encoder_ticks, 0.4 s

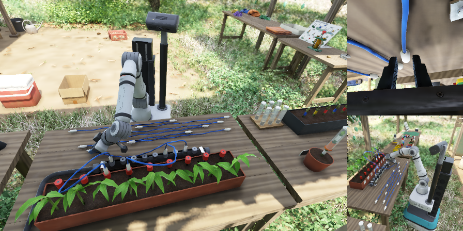R joints -1 21 100 -47 73 -62, 561 -147 26, -7 -70 -71, 99 -11 1, 23. Torso joints 186. Base. Camera 1111 208 726, -77 3 -64, -2 100 6
2034,2284,3180,1511,2884,1338,23,186,0,0,2048

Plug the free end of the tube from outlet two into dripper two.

2039,2291,3191,1504,2869,1351,23,186,0,0,2048
